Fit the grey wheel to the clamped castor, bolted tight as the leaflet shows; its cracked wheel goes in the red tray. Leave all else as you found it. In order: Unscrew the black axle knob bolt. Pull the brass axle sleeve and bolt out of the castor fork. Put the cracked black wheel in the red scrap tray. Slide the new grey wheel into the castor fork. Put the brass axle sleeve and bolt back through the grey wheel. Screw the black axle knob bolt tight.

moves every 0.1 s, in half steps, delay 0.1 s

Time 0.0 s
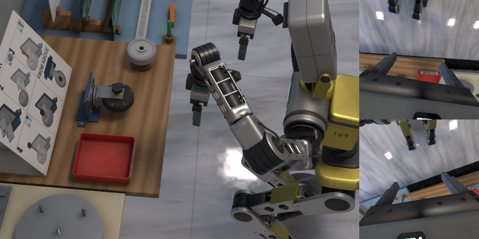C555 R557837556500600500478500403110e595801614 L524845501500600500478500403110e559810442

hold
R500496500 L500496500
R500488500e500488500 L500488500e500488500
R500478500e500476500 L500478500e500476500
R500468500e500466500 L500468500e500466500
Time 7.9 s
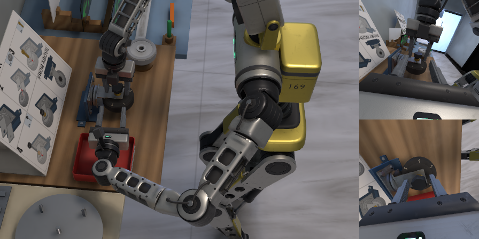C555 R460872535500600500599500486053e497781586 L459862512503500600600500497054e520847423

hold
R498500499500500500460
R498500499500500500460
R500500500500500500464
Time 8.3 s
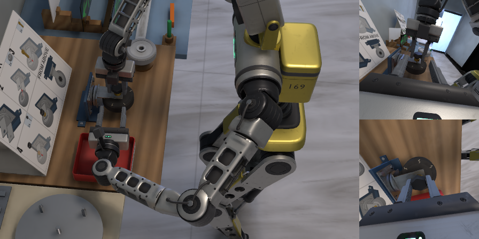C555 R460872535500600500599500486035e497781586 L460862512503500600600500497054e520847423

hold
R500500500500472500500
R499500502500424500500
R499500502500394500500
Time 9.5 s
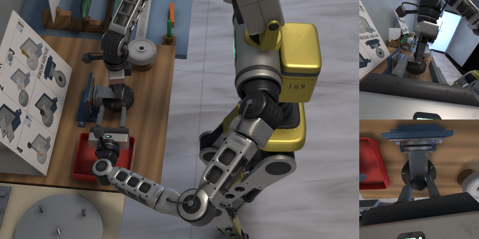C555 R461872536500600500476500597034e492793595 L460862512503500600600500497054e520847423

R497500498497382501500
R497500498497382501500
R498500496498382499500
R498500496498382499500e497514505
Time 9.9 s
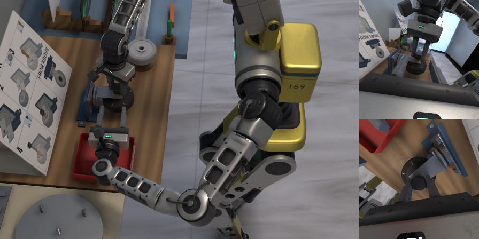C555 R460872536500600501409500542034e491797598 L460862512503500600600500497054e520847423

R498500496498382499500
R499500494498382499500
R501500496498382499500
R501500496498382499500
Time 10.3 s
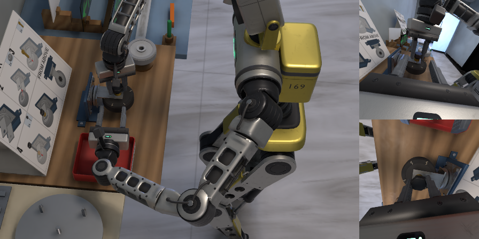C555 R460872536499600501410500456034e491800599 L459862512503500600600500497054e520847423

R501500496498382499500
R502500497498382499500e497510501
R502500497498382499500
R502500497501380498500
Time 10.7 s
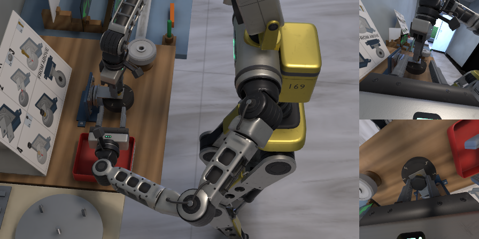C555 R460872536499600500479500402034e490803600 L459862512503500600600500497054e520847423

R503498499501380498500
R503500499501436498510
R503500499501532498500
R502500501501596498500e502486497
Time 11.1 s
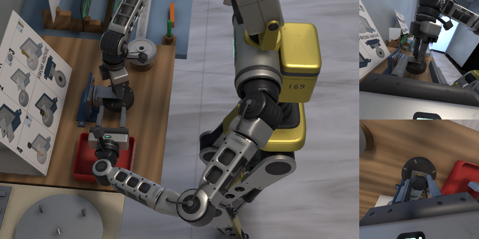C555 R460872536500600500536500407044e490806601 L459862512503500600600500497054e520847423

R500500500500616500500
R500498500500618500500
R500500500500618500500
R498500499500618500500e503484495
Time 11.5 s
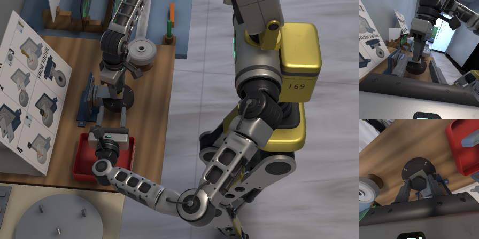C555 R460872536500600500452500412044e490803600 L459862512503500600600500497054e520847423

R500500500500618500500
R500500500500618500500
R500500500500618500500
R500500500500618500500e504480493
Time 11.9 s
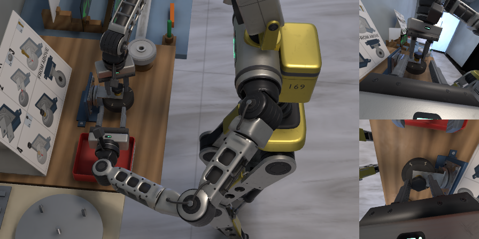C555 R460872536500600500401500483044e491800599 L460862512503500600600500497054e520847423

R500500500500618500500
R500500500500616500500
R500500500500616500500 L500500500
R500500500500618500500
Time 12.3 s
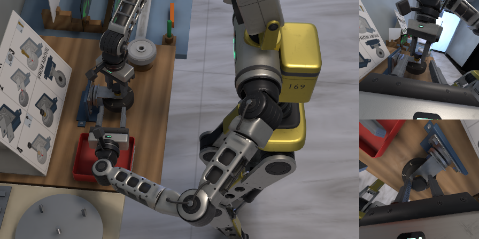C555 R460872536500600500425500566044e491796597 L459862512503500600600500497054e520847423

R500500500500618500500e508476488
R500500500500618500500
R500498500500618500500
R502500501500618500500
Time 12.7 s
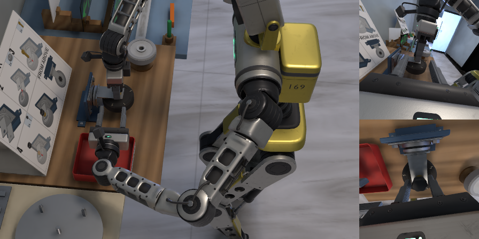C555 R460872536500600500506500600044e493792595 L460862512503500600600500497054e520847423

R500500500500618500500
R500500500500616500500
R500500500500616500500e511472476
R500500500500618500500
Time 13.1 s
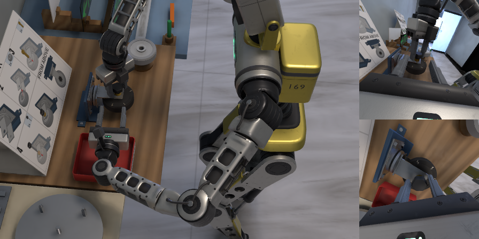C555 R460872536500600500581500558044e494787592 L459862512503500600600500497054e520847423

R500498500500618500500
R500500500500564500460
R500500500500468500460
R500500500500404500490
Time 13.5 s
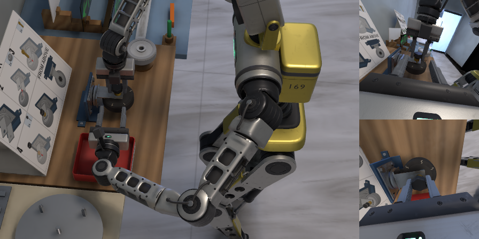C555 R460872536500600500600500504034e497782587 L460862512503500600600500497054e520847423

R500500500500384500490
R498500499500382500490
R498500499500382500500
R498500499500382500500
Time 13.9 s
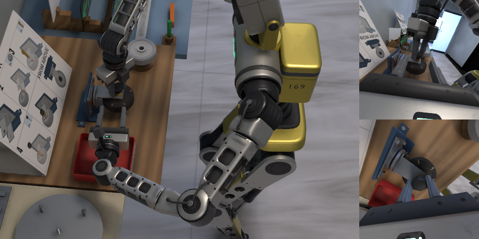C555 R460872536500600500562500579034e494787592 L460862512503500600600500497054e520847423

R498500499500382500500
R498500499500382500500e493520510
R498500499500382500500
R498500499500382500500
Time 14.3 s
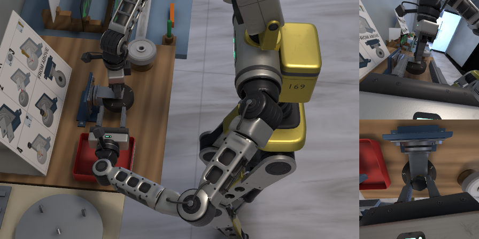C555 R460872536500600500477500597034e493792596 L460862512503500600600500497054e520847423

R498500499500382500500
R498500499500382500500
R498500499500382500500e497514505
R498500499500382500500
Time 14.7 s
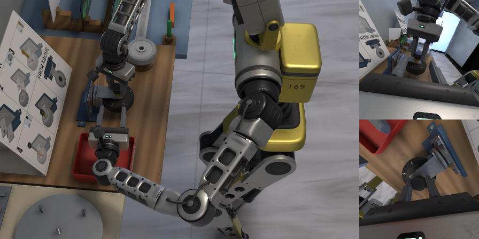C555 R460871536500600500409500542034e491797598 L460862512503500600600500497054e520847423

R498500499500382500500
R498500499500382500500
R498500499500382500500
R498500499500382500500e498512503
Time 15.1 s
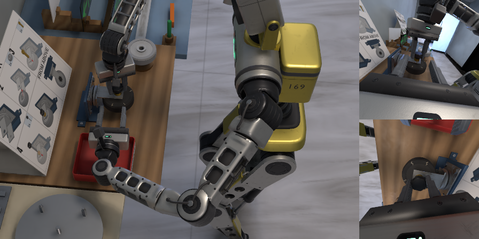C555 R460871536500600500411500455034e490801599 L460862512503500600600500497054e520847423

R498500499500382500500
R498500499500382500500
R498500499498382499500
R498500499498382499500e499508502
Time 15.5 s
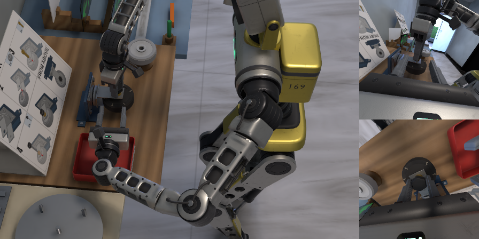C555 R460871536500600500480500402034e490804600 L460862512503500600600500497054e520847423

R498500499498384499500
R498500499498410499500
R498500499498456499500
hold
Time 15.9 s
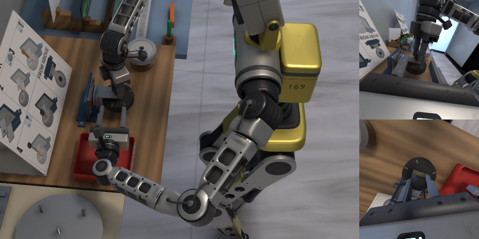C555 R460871536500600501551500414034e490806600 L460862512503500600600500497054e520847423

hold
R500500500498550499510
R498500499500600500500
R501500498500618500500e502484497
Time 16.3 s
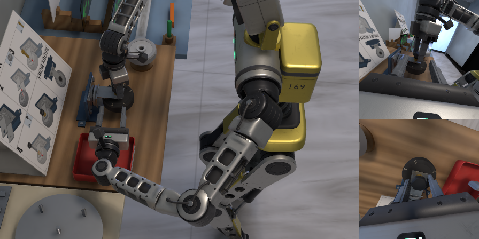C555 R460871536500600500529500404044e490806600 L459862512503500600600500497054e520847423

R501500498500618500500
R501500498498618499500
R500502500500618500500
R500500500500618500500e504482498
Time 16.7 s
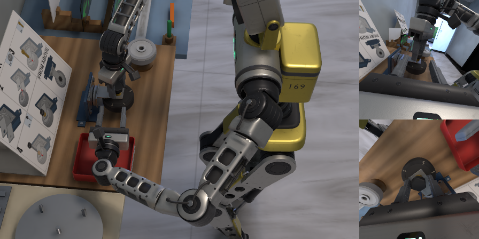C555 R460871536500600500443500418044e490803600 L459862512503500600600500497054e520847423

R500500500500618500500
R502500501500618500500
R500500500500618500500
R500500500500618500500
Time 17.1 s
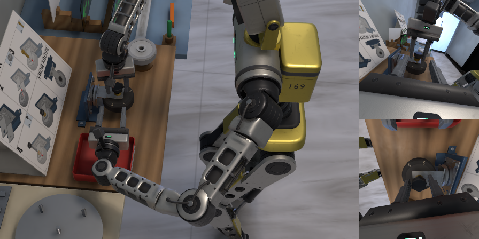C555 R460872536500600500400500494044e491800599 L459862512503500600600500497054e520847423

R500500500500618500500e506478492
R500500500500616500500
R500500500500616500500
R500500500500618500500
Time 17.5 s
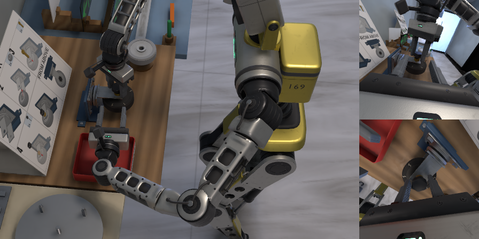C555 R460872536500600500433500574044e492796597 L460862512503500600600500497054e520847423

R500498500500618500500
R500500500500618500500e507476486
R500500500500618500500
R500500500501618498500
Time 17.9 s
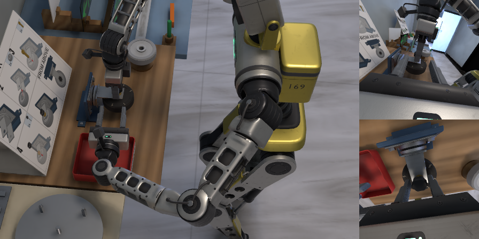C555 R460872536500600500517500599044e493792595 L459862512503500600600500497054e520847423

R500500500501618498500
R500500500500618500500
R500500500500616500500
R500500500500616500500e514472476
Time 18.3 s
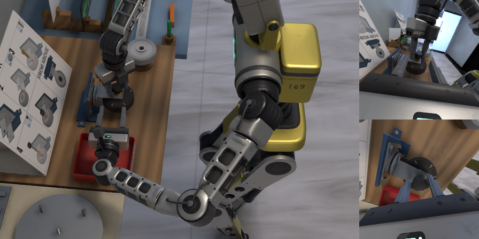C555 R460872536500600500588500548044e495787592 L459862512503500600600500497054e520847423

R500500500500602500460
R500498500500518500460
R499498502500428500465
R500498500500390500500
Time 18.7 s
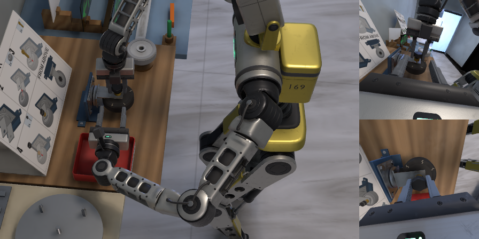C555 R460872536500600500599500513034e496783588 L460862512503500600600500497054e520847423

R500498500500382500500
R498498499500382500500
R497498501500382500500
R498498499500382500500
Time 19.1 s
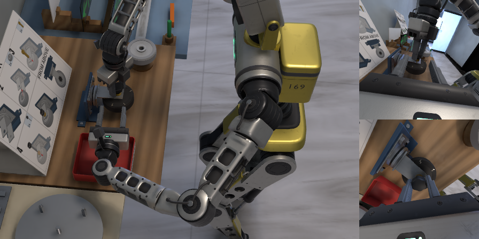C555 R460872536500600500552500585034e494789593 L460861512503500600600500497054e520847423

R498498499500382500500
R498498499500382500500e495516511
R498498499500382500500
R498498499498382499500
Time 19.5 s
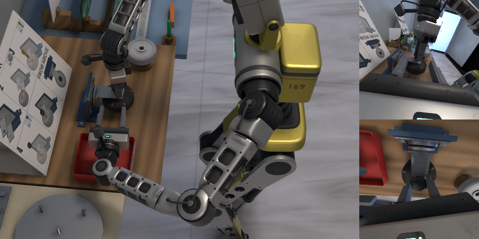C555 R460872536500600501466500594034e492793596 L459861512503500600600500497054e520847423

R498498499498382499500
R498498499498382499500
R499498497498382499500e497514505
R499498497498382499500
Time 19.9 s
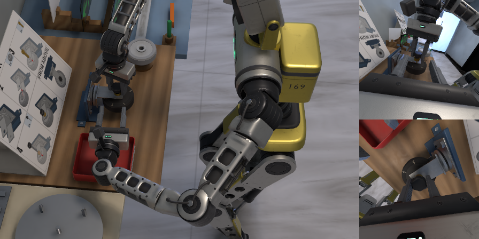C555 R460871536500600501405500531034e491798598 L460862512503500600600500497054e520847423

R499498497498382499500
R499498497498382499500
R499498497498382499500
R499498497498382499500e499508502
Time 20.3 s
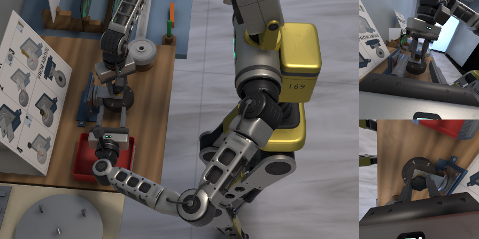C555 R460871536500600500416500445034e490802600 L460862512503500600600500497054e520847423

R499498497498382499500
R501498498500382500500
R501498498500382500500
R501498498500382500500
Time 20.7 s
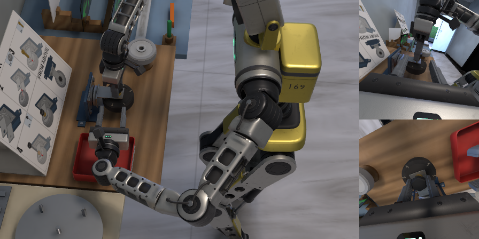C555 R460871536500600500491500400034e490804600 L459862512503500600600500497054e520847423

R501498498500400500510
R500498500500482500500
R500500500500570500500e501488496
R500502500500610500500
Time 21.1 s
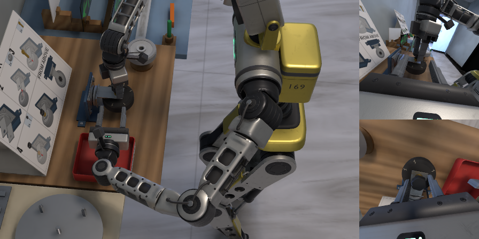C555 R460871536500600500528500404044e490806601 L459862512503500600600500497054e520847423

R500500500500618500500
R500500500498618499500
R500500500500618500500e503482495
R502500501501618498500
